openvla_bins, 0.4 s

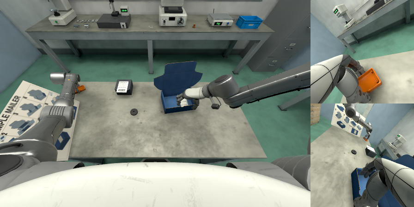R 184 12 618, 0 55 84, -90 -36 24, 69, tips 12 8 134, 26 94 136, 7 93 135, -11 44 71. L -654 -127 878, -1 56 83, 57 69 -46, 50, tips 12 -12 134, 25 -78 135, 7 -78 135, -11 -44 68. Base. Head 0 56. Camera 677, 0 -56 -83

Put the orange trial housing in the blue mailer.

128 128 128 128 128 128 170 128 128 128 128 128 128 128 128 128 128 128 128 128 120 116 128 128 128 85 128 127 128 128 129 128 128 129 128 128 128 125 128 128 128 128 128
